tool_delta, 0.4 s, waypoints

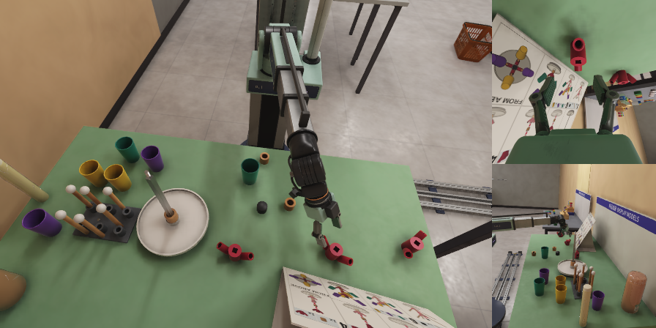R 254 686 242, 40 82 -40, 71 0 71, 67. Base. Camera 815, 2 82 58, 100 -2 0

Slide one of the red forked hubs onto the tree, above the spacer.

R499511558499498500500 B500500500
